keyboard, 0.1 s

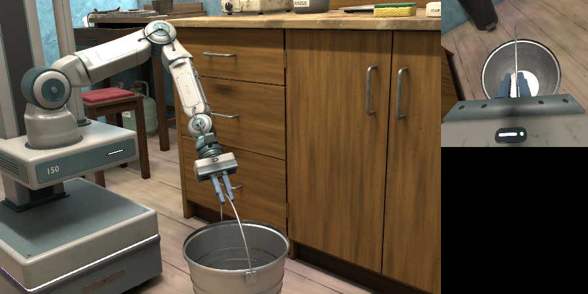R -11 519 1236, 27 68 -68, -96 9 -28, 14. Camera 879, -2 29 96, 100 5 0

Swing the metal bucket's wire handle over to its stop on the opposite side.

> d7 f4 w5 k3 q4 j3 z8
